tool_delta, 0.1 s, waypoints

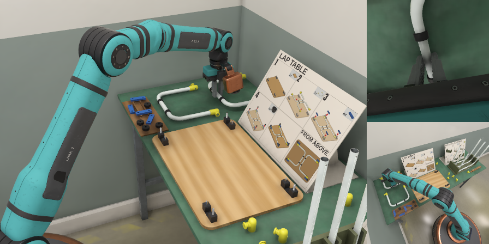R 126 813 1485, 0 100 0, 93 0 36, 15. Camera 1546, -1 54 84, 100 1 0

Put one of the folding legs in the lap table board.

R500501456500500500485
